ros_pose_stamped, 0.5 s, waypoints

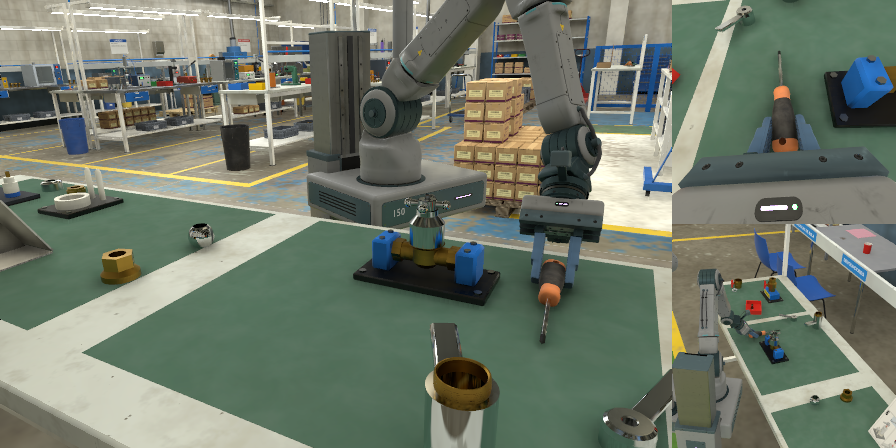R 588 -131 19, 38 -63 -68, -86 -51 0, 33. Base. Camera 964 -731 325, -80 51 -32, 54 84 -4
pose: {position: {x: 0.5877, y: -0.1309, z: 0.0187}, orientation: {x: 0.795, y: -0.453, z: 0.350, w: 0.199}}
gripper: {position: 0.0328}
base: {forward: 0.0000, left: 0.0000, turn_left: 0.000}

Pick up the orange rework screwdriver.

pose: {position: {x: 0.6009, y: -0.1360, z: 0.0798}, orientation: {x: 0.732, y: -0.597, z: 0.308, w: 0.114}}
gripper: {position: 0.0238}
base: {forward: -0.0002, left: 0.0000, turn_left: 0.000}
